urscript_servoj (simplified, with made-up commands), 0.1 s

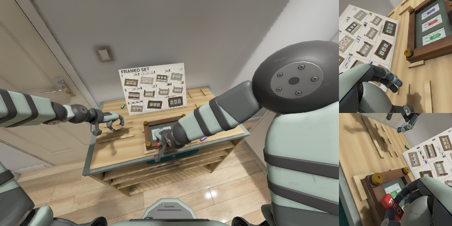R joints 143 -5 43 126 20 17 -5, 397 39 944, 0 0 -100, 81 58 0, 5, tips 15 26 90, 15 51 91, 5 38 53, -8 36 47. L joints 152 22 -15 117 -20 -10 -54, 477 267 973, -1 0 -100, -82 57 1, 34, tips 13 -16 105, 20 -62 106, 5 -62 106, -8 -34 55. Torso joints 717. Base. Head 0 47. Camera 131 -2 1450, 68 0 -73, 0 -100 0
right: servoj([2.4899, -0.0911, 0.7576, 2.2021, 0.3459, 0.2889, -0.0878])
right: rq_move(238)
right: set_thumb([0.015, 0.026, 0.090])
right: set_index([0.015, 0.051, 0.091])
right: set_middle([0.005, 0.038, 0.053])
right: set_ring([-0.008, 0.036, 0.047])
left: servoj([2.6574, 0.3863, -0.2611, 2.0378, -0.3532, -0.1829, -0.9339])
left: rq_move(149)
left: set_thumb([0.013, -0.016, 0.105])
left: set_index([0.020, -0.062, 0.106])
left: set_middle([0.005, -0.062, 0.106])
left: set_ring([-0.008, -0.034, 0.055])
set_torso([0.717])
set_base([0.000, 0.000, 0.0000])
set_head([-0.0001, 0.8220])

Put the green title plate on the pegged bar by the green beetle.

right: servoj([2.4890, -0.0907, 0.7569, 2.2014, 0.3453, 0.2884, -0.0888])
right: rq_move(255)
right: set_thumb([0.016, 0.032, 0.087])
right: set_index([0.016, 0.045, 0.088])
right: set_ring([-0.008, 0.035, 0.048])
left: servoj([2.6563, 0.3859, -0.2604, 2.0365, -0.3529, -0.1836, -0.9330])
left: rq_move(148)
set_base([0.009, 0.027, -0.0896])
